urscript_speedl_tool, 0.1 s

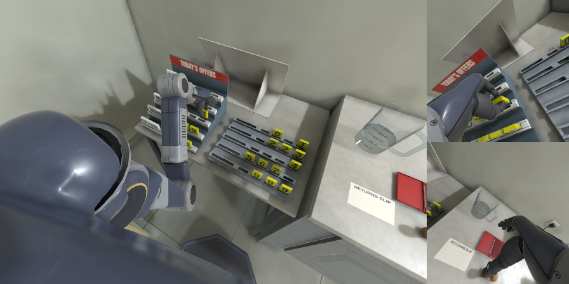R 543 351 158, 0 100 0, 53 0 85, 96, tips 15 -12 123, 21 106 124, 4 106 125, -13 107 122, -28 104 102. L -39 520 500, 2 100 3, -45 4 -89, 0, tips 15 -35 124, 16 -55 126, 7 -45 63, -10 -42 56, -22 -42 51. Base. Head 32 56. Camera 1470, 0 83 56, 100 0 0

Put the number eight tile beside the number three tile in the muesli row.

speedl(in_tool([0.000, 0.000, 0.000, 0.00, 0.00, 0.00]), a=5) # right
rq_move(0) # right
set_thumb([0.000, 0.000, 0.000]) # right
set_index([0.000, 0.000, 0.000]) # right
set_middle([0.000, 0.000, 0.000]) # right
set_ring([0.000, 0.000, 0.000]) # right
set_little([0.000, 0.000, 0.000]) # right
speedl(in_tool([-0.152, -0.023, 0.008, 0.00, 0.00, 0.00]), a=5) # left
rq_move(255) # left
set_thumb([0.000, 0.000, 0.000]) # left
set_index([0.000, 0.000, 0.000]) # left
set_middle([0.000, 0.000, 0.000]) # left
set_ring([0.000, 0.000, 0.000]) # left
set_little([0.000, 0.000, 0.000]) # left
set_base([0.000, 0.000, 0.00])
set_head([0.00, 0.00])
